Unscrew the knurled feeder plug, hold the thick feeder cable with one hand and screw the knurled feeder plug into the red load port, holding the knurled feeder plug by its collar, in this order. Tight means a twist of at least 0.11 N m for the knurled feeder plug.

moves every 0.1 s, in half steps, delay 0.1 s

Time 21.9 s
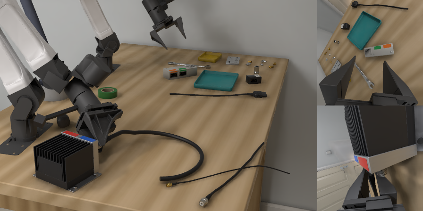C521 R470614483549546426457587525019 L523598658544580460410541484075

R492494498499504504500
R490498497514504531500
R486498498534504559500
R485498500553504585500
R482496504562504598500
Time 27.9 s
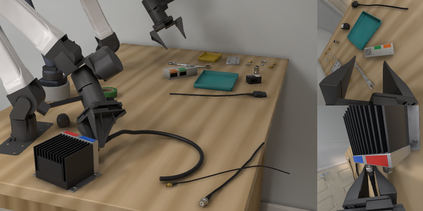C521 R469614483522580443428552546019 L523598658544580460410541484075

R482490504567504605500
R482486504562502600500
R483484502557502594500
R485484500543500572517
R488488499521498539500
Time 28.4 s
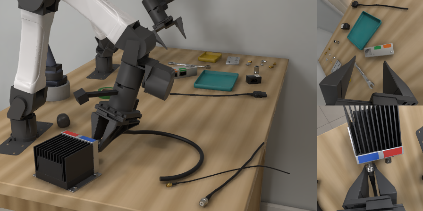C521 R467612485449586492424460551034 L523598658544580460410541484075

hold
hold
R504504493488500484500
R506508491469498454500
R505508491450498426500
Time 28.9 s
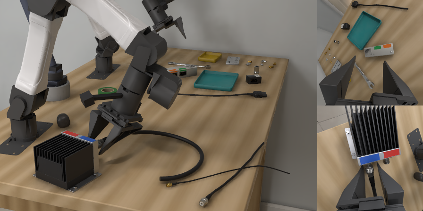C521 R466613484464591481419479555036 L523598658544580460410541484075

R508504492438498406500
R510504492434496399500
R507502496432496401500
R502502499435498405500
R502500501440498415500
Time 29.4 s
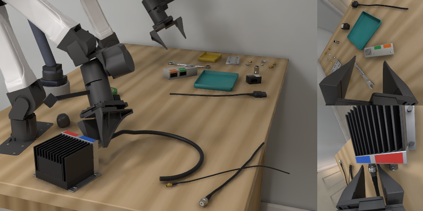C521 R470613482537563432441573536036 L523598658544580460410541484075

R496498501457500438479
R491498502479500471500
hold
R496492499497502497493
R494496498506502514500
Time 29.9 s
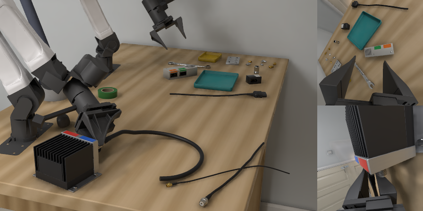C521 R470613483549546426457587525019 L523598658544580460410541484075

R490498497525504544500
R486500498545504572500
R485498500558504591500
R483496502564504600500
R481490503566502607500
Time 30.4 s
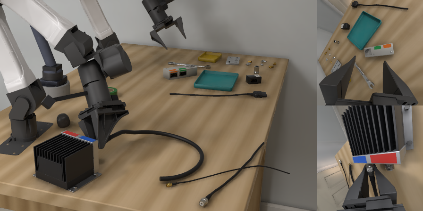C521 R469614483500591459419524554019 L523598658544580460410541484075

R481486503563502602500
R481484501557500594500
R484486500543500572517
R486488498520498541500
R490492497506498516500
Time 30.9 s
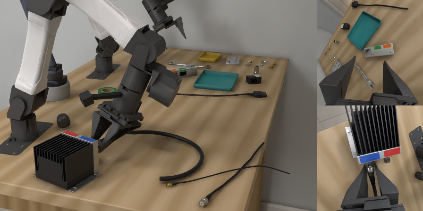C521 R466611485448585492425459551036 L523598658544580460410541484075

hold
R506506493488498482500
R506510491469498454500
R506508493452498427500
R510506494438496408500
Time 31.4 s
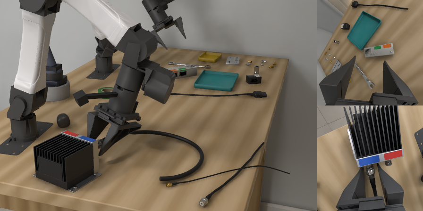C521 R467613483479593471417499555036 L523598658544580460410541484075

R510504494432496401500
R505502495432496401500
R504500499436498408500
R504500501442498416500
R498500501459498439479
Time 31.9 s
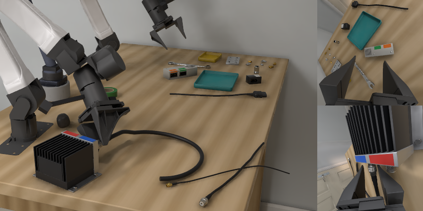C521 R470613483545552427451582529036 L523598658544580460410541484075

R489498501479500469500
hold
R494494498496502499493
R492496498506504516500
R490498497525504544500
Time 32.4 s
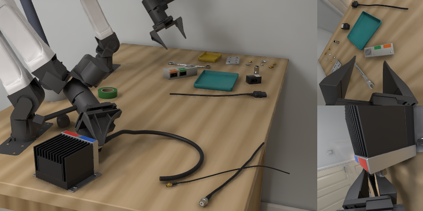C521 R470613483548548427455585527019 L523598658544580460410541484075

R486500498545504572504
R485498500558502592500
R483494502565504603500
R481490503566502607500
R481486503563502604500
